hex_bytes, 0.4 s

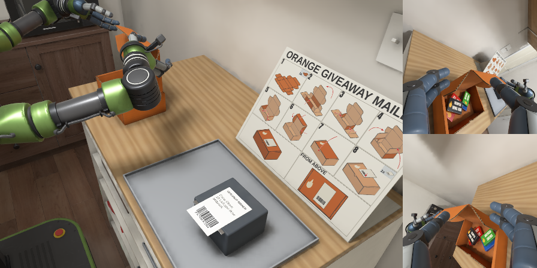R -132 382 860, 19 29 94, 66 67 -34, 73, tips 0 -46 146, 12 44 147, -12 44 147. L -309 384 1126, 94 29 -18, 6 -67 -74, 73, tips 0 46 146, 12 -45 147, -12 -44 146. Base. Camera 624, 0 62 79, 100 -1 0

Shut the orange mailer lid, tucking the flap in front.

7D883C8BE7778D69FB6C48008008008008008008008008007EB7A18B78098B66516AF800800800800800800800800800800800800
